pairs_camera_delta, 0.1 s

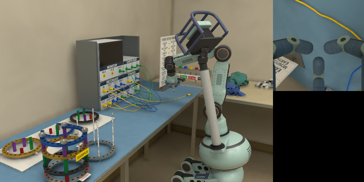R 281 -22 1915, 22 67 71, -86 48 -19, 19, tips 0 -17 133, 15 9 133, -16 9 133. Base. Camera 606, 0 -96 -28

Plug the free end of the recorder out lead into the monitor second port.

position x=+48 y=+6 z=+38 rotation rx=-7.0 ry=-0.4 rz=-14.7 grip=+1 index index_x=+0 index_y=+0 index_z=+0 middle middle_x=+0 middle_y=-1 middle_z=+1 | base forward=+0 left=+0 turn_left=+0.0
